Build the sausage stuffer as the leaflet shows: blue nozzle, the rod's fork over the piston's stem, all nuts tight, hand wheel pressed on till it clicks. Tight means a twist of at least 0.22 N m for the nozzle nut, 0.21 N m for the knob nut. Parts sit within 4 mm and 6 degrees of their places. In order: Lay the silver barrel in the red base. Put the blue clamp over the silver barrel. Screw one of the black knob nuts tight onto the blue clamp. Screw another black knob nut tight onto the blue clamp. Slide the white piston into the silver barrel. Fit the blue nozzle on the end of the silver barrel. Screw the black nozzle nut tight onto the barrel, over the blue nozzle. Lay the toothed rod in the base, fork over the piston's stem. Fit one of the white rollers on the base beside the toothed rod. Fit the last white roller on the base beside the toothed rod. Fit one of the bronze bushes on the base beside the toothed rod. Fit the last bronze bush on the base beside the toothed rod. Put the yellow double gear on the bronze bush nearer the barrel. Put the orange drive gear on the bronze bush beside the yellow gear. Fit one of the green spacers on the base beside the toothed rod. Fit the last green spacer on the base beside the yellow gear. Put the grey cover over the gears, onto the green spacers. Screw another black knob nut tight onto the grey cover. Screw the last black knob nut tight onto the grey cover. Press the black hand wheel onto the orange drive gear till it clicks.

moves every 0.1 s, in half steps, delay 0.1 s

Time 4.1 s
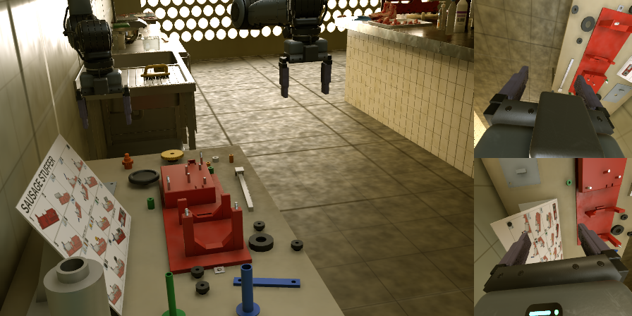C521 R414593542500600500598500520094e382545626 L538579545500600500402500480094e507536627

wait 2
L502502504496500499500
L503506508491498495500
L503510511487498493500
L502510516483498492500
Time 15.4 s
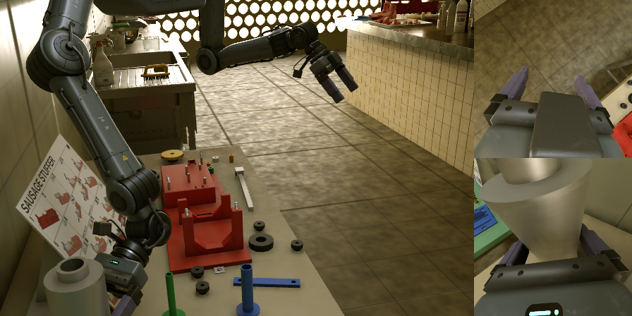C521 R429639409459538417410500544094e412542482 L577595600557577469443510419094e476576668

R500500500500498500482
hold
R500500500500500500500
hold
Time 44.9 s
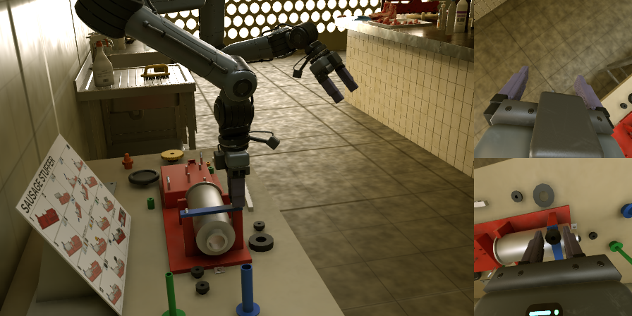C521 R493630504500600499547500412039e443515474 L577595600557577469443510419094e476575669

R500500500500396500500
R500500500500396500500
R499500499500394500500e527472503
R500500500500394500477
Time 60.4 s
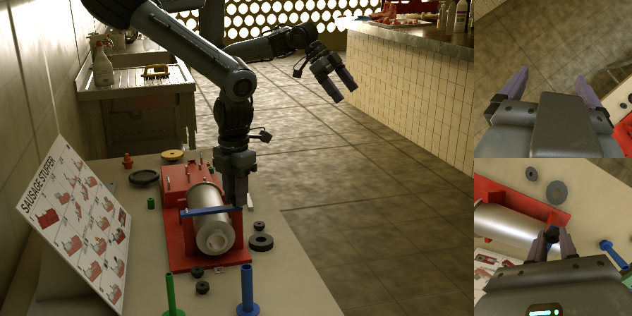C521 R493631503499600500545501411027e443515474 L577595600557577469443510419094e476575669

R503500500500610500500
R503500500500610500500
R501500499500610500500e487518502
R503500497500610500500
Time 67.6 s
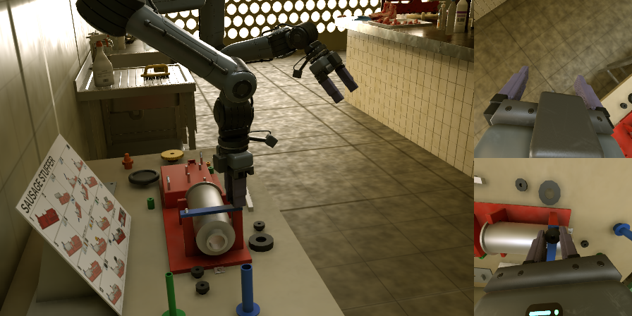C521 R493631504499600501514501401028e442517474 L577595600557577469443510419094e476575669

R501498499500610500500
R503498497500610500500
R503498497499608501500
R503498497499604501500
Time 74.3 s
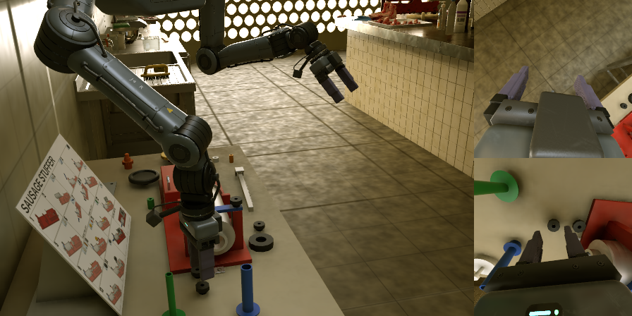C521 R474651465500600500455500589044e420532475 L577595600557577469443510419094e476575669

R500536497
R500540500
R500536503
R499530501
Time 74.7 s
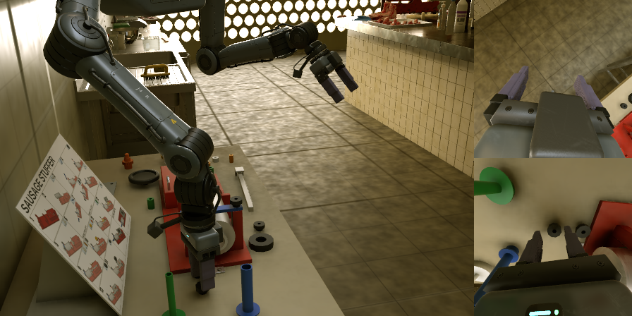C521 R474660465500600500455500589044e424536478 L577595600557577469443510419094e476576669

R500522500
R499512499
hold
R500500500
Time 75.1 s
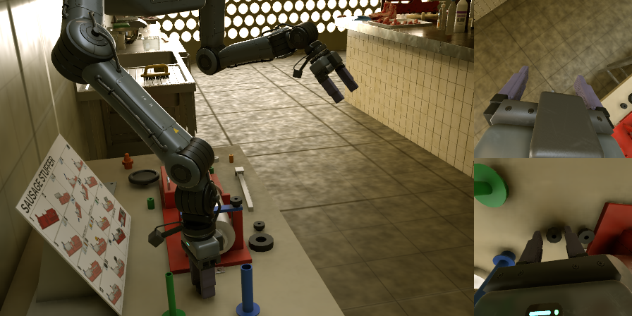C521 R474662465500600500455500589044e426538479 L577595600557577469443510419094e476576669

R500500500500500500471
hold
hold
hold
hold
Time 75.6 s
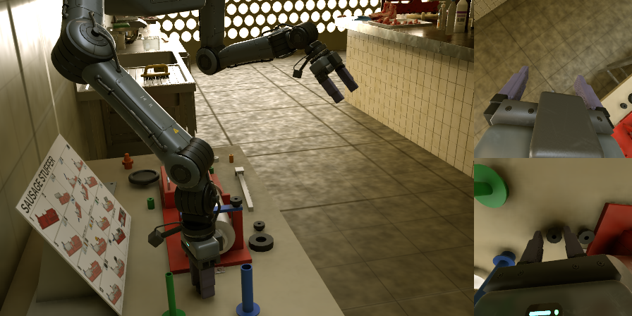C521 R474662465500600500455500589028e426538479 L577595600557577469443510419094e476576669

hold
hold
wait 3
R501484499
R501464501500496500500
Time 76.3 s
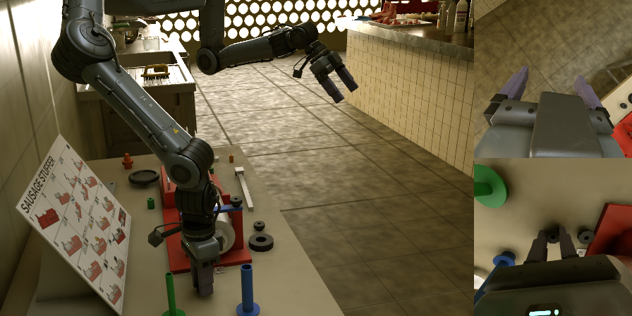C521 R474661465500600500455500589027e425537479 L577595600557577469443510419094e476576669

R496444513500484500500
R491432530500472500500
R486426547500458500500
R483424559501446501500
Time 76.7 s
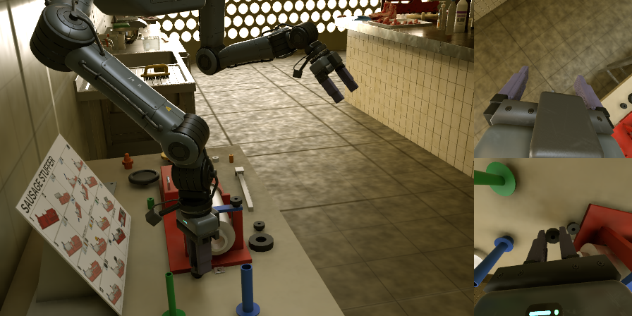C521 R472645473501600499433501575027e416528473 L577595600557577469443510419094e476576668

R482426563501442501500
R482426563501442501500e471454484
R481426561501444501500
R481426561501444501500
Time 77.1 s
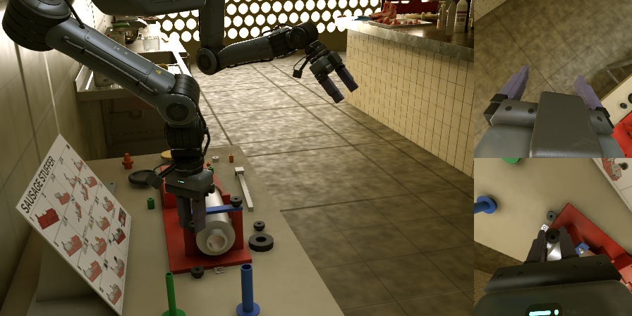C521 R469630485501600500410501544027e409518470 L577595599557577469443510419094e476576668

R481430564500442500500
R482440560500444500500
R487478540500464503500
R495512517500484503500
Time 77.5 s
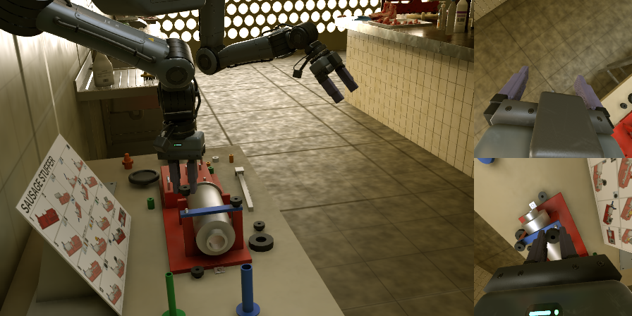C521 R465619497500600499400500507027e406514469 L577595599557577469443510419094e476576668

R500516508
R500506503
hold
hold
R501514499
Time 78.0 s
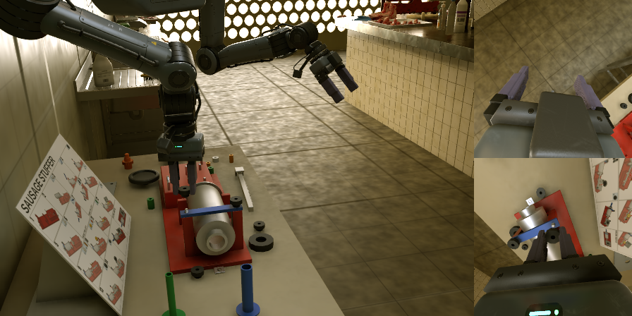C521 R465621498500600500400500506027e407515469 L577595600557577469443510419094e476576669

R500530497501500499500
R500532500
R500528500
R501520499
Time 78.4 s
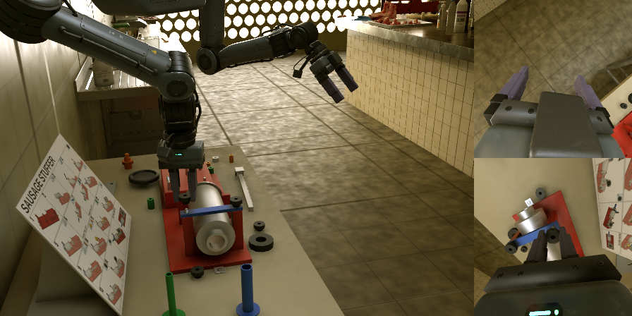C521 R465627498500600500400500506027e408518470 L577595600557577469443510419094e476576669

R500514500
R499512501
R500510500
hold
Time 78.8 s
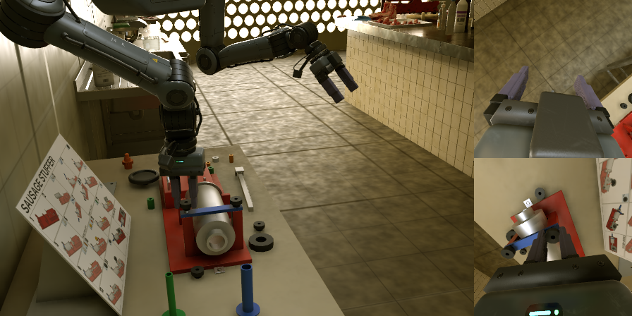C521 R465629497500600501400500506027e408519470 L577595599557577469443510419094e476576669

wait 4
R500506500
R501504499
R499504499
hold
R497504500
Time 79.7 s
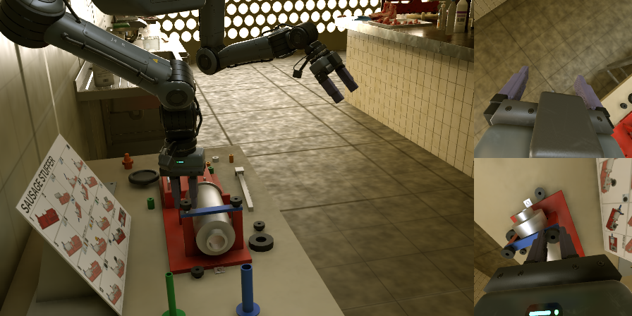C521 R465629497501600501400501506027e408519470 L577595600557577469443510419094e476576669

hold
R499506501
R497506503
R500506503
hold
R501504501
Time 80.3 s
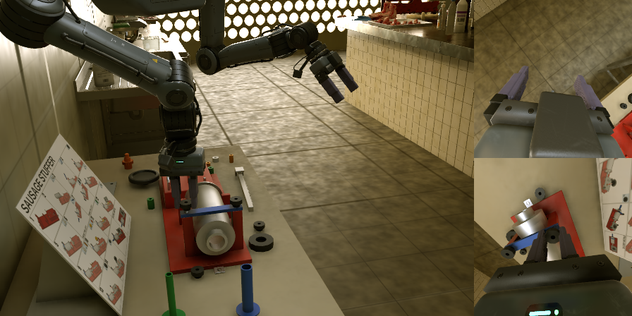C521 R465629497500600500400500506027e408519470 L577595599557577469443510419094e476576669

R503504503
R503506500
hold
R503504497
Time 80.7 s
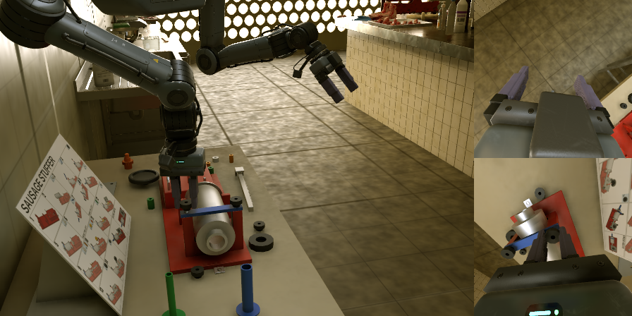C521 R465629497500600501400500506027e408519470 L577595599557577469443510419094e476576669

hold
R501504496
R498504496
R497504497
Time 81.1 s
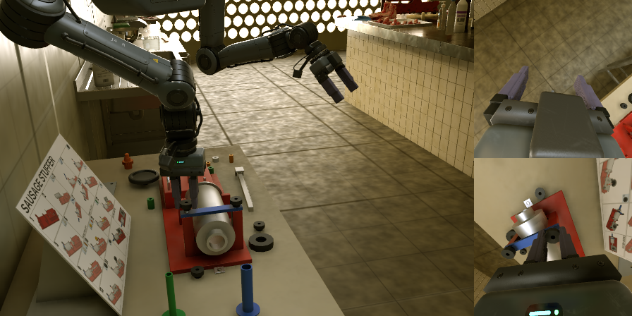C521 R465629497500600501400500506027e408519470 L577595600557577469443510419094e476576669

R494504497
R493506499
R492506500
R492504503
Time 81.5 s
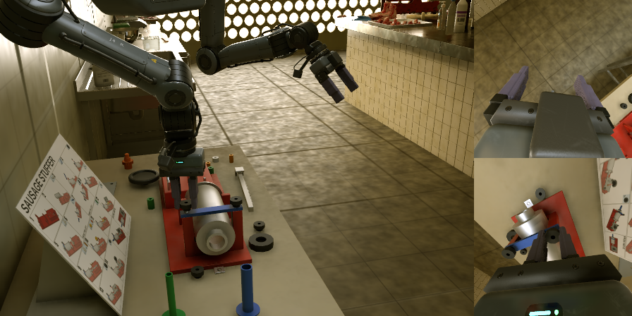C521 R465629497501600500400501506027e407519470 L577594599557577469443510419094e476576669

R492506506
R493506507
R495506509
R497506509
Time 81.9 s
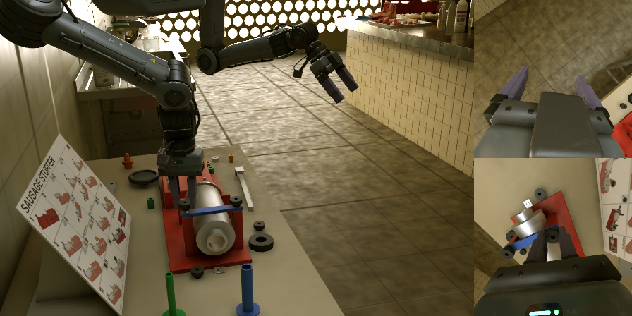C521 R464629497501600500400501506027e407519470 L577595599557577469443510419094e476576669

R500506508
R503506508
R504506507
R500504506
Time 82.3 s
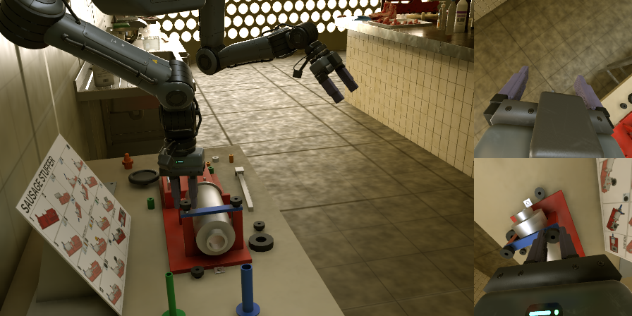C521 R465630498500600499400500506027e408520470 L577595599557577469443510419094e476576669

R499502504
R500504503500500500500
R500506503499500499500
R499506501497500500500
R499508501
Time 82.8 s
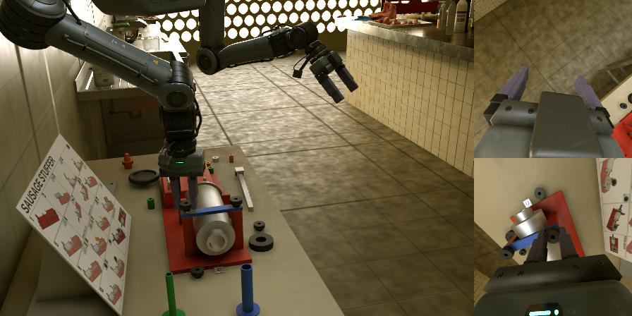C521 R465630498501600499400501506027e408520470 L577595599557577469443510419094e476576669

hold
R499506501499500499500
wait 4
R500506500
R499504499
R497504500
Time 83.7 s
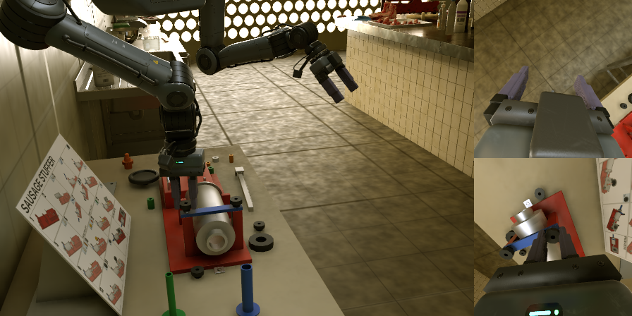C521 R465630498501600498400501506027e408520470 L577595600557577469443510419094e476576669

R496506502
hold
R497504503
R497506503
R499506504
hold
R502506504
hold
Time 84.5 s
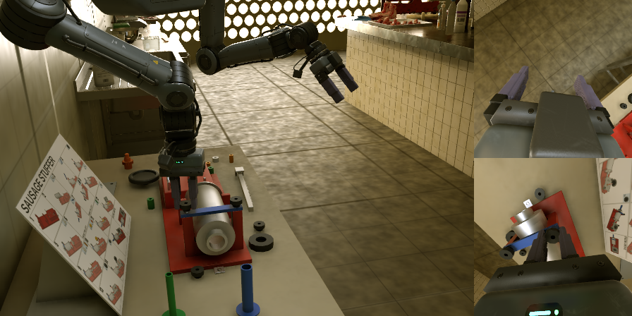C521 R465630498501600498400501506027e408520470 L577595599557577469443510419094e476576669

R501506501
R503504500
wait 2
R501506496
R501504496
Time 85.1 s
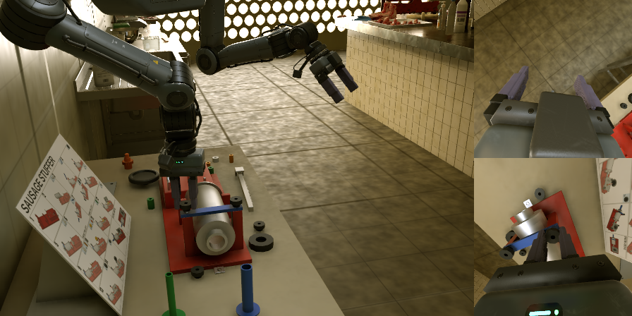C521 R465630498501600498400501506027e408520470 L577595600557577469443510419094e476576669

R500504497
R498504496
R497504494
R496504496
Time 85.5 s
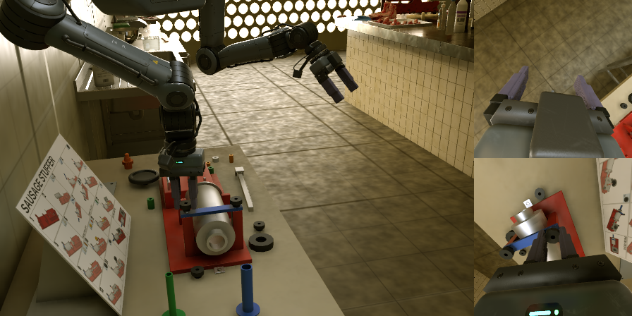C521 R465630498501600498400501506027e408520470 L577595600557577469443510419094e476576669

R494504497
hold
R493506499
R492506500
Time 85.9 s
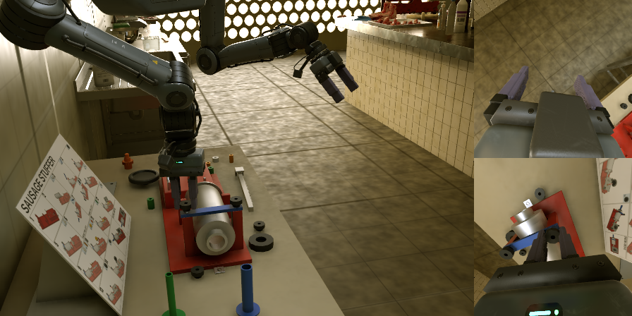C521 R465630498501600498400501506027e408520470 L577594600557577469443510419094e476576669

R492506503
hold
R493506504
R493506507
R495506509
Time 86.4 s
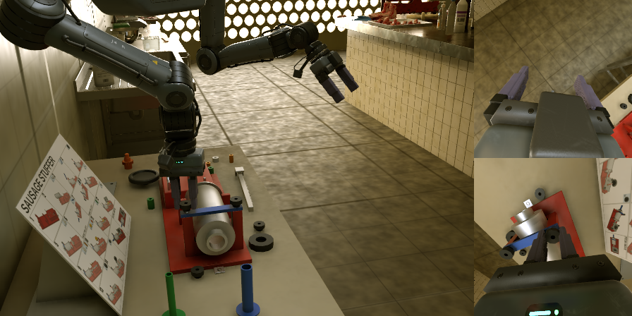C521 R465630498501600498400501506027e408520470 L577594599557577469443510419094e476576669

R496506507
R497508509
R499508510
R502506510
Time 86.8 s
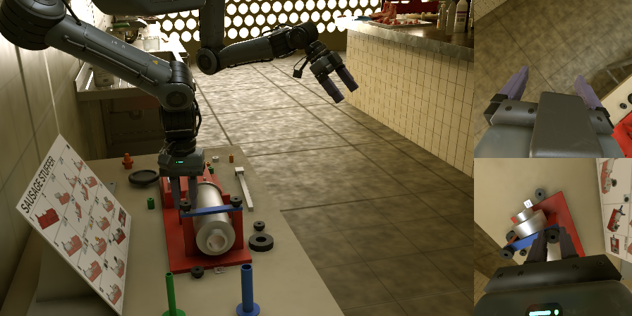C521 R465630498501600498400501506027e408520470 L577595599557577469443510419094e476576669

R503506508
R504506507
hold
R509506505
R509506503
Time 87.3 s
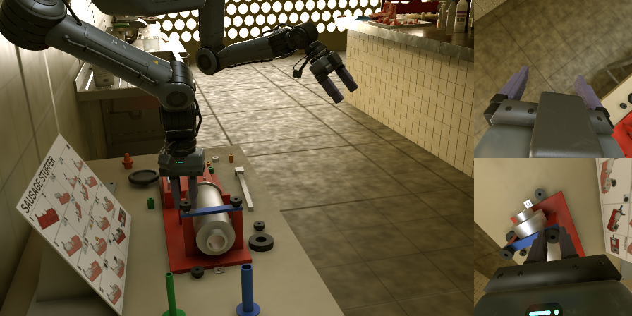C521 R465630498501600498400501506027e409520470 L577595599556577469443510419094e476576669

R509504503
R508504500
R510504498
R510504495
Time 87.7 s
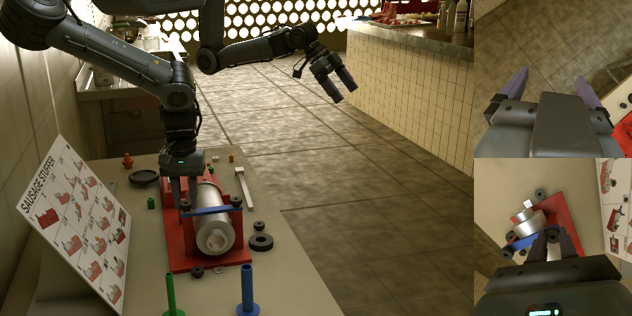C521 R465630498500600498400501506027e409520470 L577595599556577469443510419094e476576669

R508502494
R508502491
R507502490
R505502489
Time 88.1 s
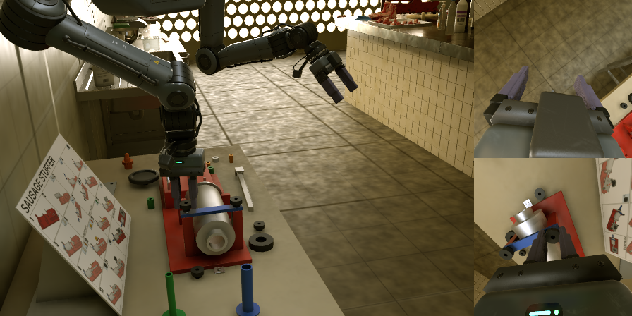C521 R465630498500600498400500506027e408520470 L577595600556577469443510419094e476576669

R502502489
hold
R501498499500500500500
hold
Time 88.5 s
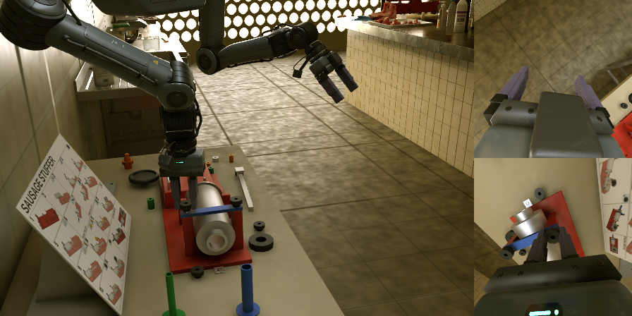C521 R465630498500600499400500506027e408520470 L577595600557577469443510419094e476576669

hold
hold
hold
R500500497
R501500499503508500500
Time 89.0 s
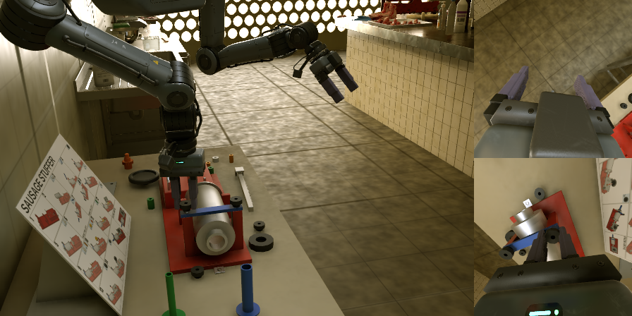C521 R465630498500600499400500506027e408520470 L577594600557577469443510419094e476576669

R501500499503544500500
R501500499501582499500
R501500499500598500500
R501500499501600499500
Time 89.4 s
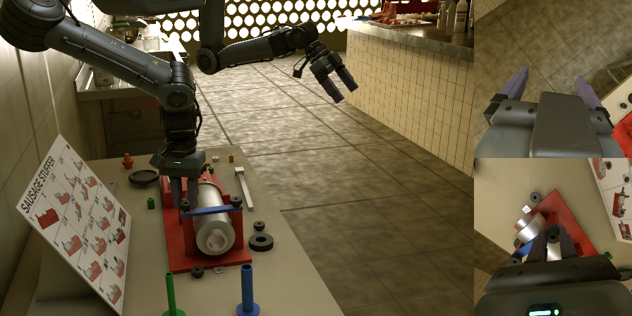C521 R465630498500600499416500554027e407522471 L577595600557577469443510419094e476576669

R501500499501602499500e494504503
R501500499500602500500
R501500499500602500500
R501500499501602499500
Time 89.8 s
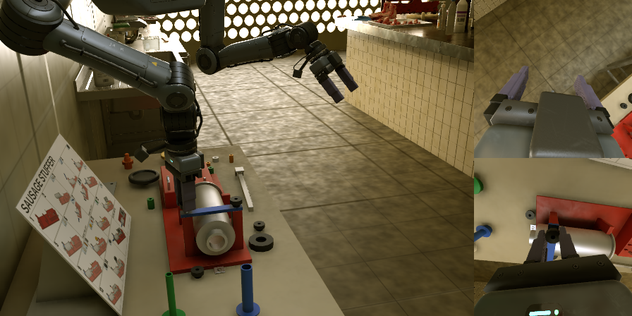C521 R465630498500600500478500598027e406523472 L577595600557577469443510419094e476575669

R501500499501602499500
R501500499500602500500e496504502
R501500499500602500500
R501500499499602499512
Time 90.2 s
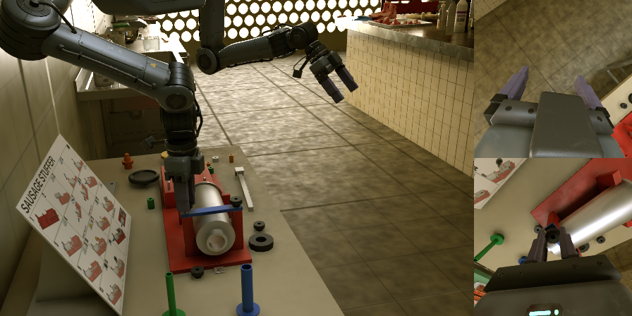C521 R465630498500600500553500585027e405525473 L577595600557577469443510419094e476575669

R501500499499600499500
R501500499501594499500
R501500499500558500500
R499500499500520500500
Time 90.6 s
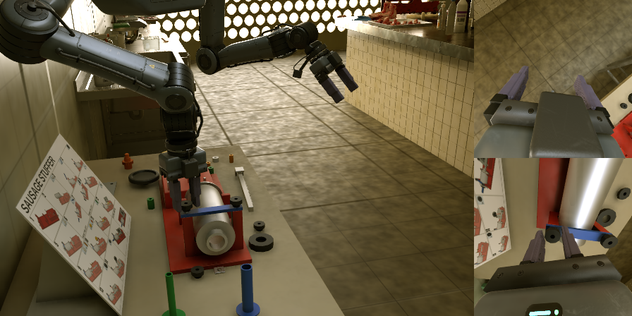C521 R465630497500600500593500537039e403527474 L577595599557577469443510419094e476575669

R499500501
hold
hold
hold
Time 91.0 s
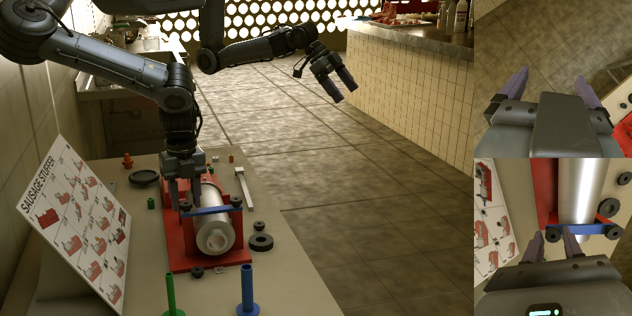C521 R465630498500600500594500535039e403527474 L577595600557577469443510419094e476575669

R500502503
R500504503500492500500
R500502503500456500500e507494496
R500500500500416500500
R501498499500398500500
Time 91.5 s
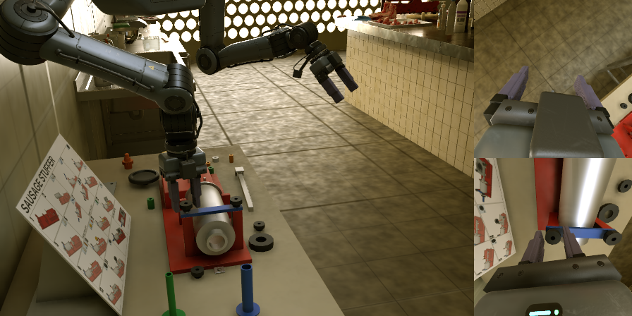C521 R465630498500600500577500564039e404526473 L577595600557577469443510419094e476576669

R500500500500394500500
R500500500500394500500
R500500500500396500500e508488494
R500500500500396500500
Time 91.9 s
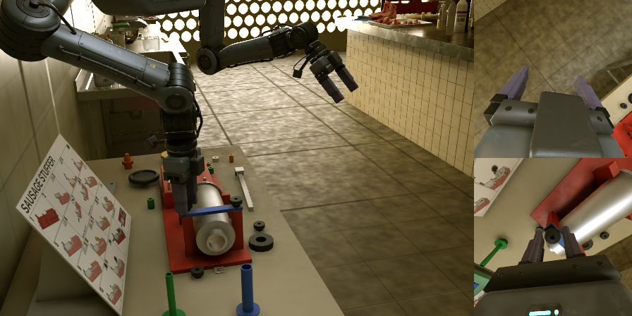C521 R465630498500600500507500600039e405524472 L577595600557577469443510419094e476576669

R500500500500394500500
R499500501500394500500
R500500500499396499500
R501500499499396499500e511486494
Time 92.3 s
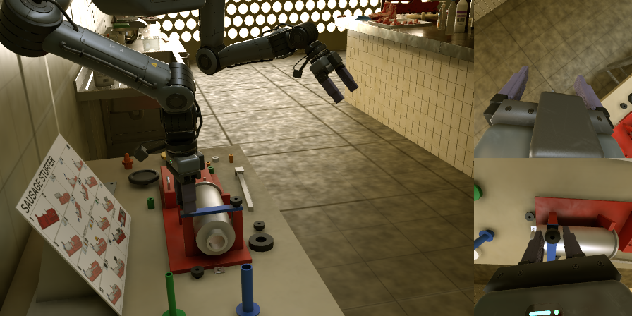C521 R465630498500600500433500574039e406522472 L577595600557577469443510419094e476576669

R500500500500394500500
R500500500500394500500
R499500501499396501500
R500500500499396501500
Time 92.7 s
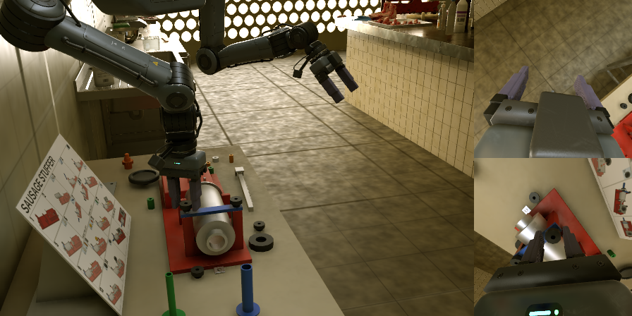C521 R464630498500600500401500513039e408520470 L577595600557577469443510419094e476576669

R501500499500394500500
R499500499500394500500e510488495
R499500499500396500500
R501500501500396500500
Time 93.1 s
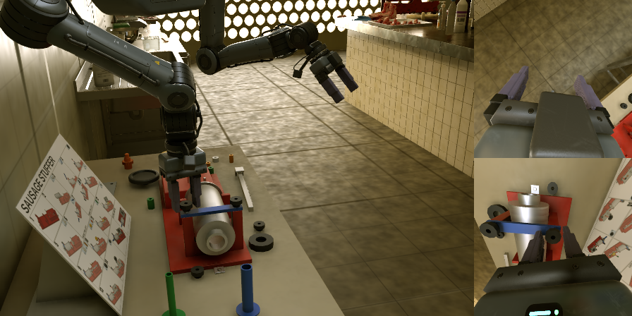C521 R464630498500600500422500437039e410518470 L577595600557577469443510419094e476576669

R500500500500394500500
R500500500500394500500
R500500500500396500500e513486495
R500500500500396500500
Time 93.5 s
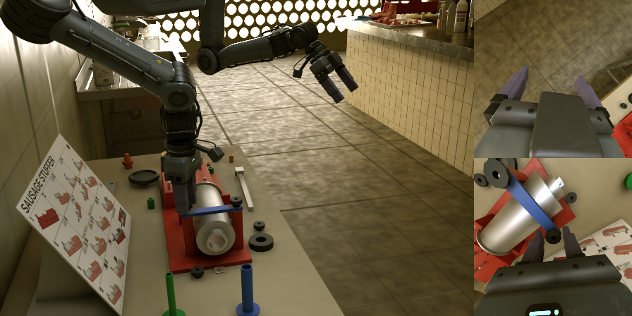C521 R465630498500600500501500400039e412516469 L577595600557577469443510419094e476576669

R500498500500394500477
R500500500500394500500
R500500500500402500500
R500500500500440500500
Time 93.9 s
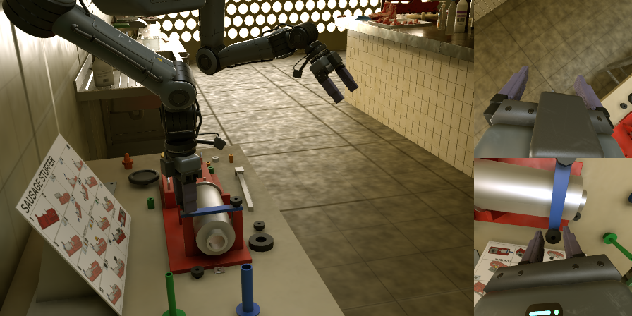C521 R465630498500600500571500430032e414514468 L577595600557577469443510419094e476576669

R500500500500488500500
R500500500500544500500
R500500500500586500500e496506502
R500500500500602500500
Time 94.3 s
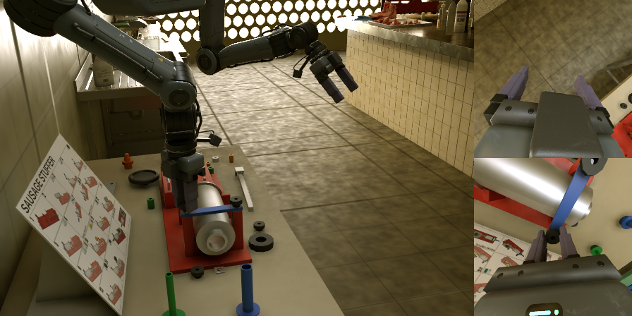C521 R465630498500600500552500414028e414514468 L577595600557577469443510419094e476576669

R500500500500604500500
R500500500500606500500
R499500501500606500500
R499500501501606499500e492506503
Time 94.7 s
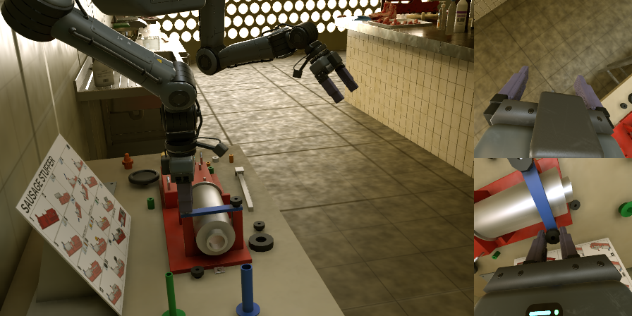C521 R465630498500600500484500401028e411517469 L577595600557577469443510419094e476576668

R499500501501604499500
R499500501500604500500
R500500503500606500500
R500500503501606499500
